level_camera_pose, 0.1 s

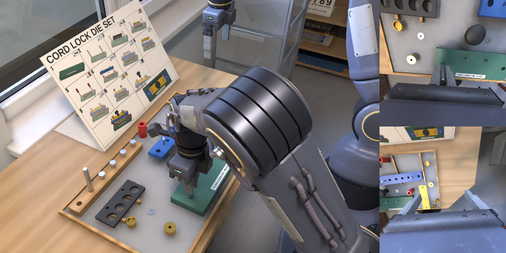R 80 529 941, 0 100 0, 47 0 88, 110. L 4 665 532, 0 100 0, 48 0 88, 11. Base. Camera 740, 0 67 74, 100 0 0
R520632485500600500547500588110 L501666383500600500548500588011 B500500500

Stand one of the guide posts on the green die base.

L501666383500600500548500588025
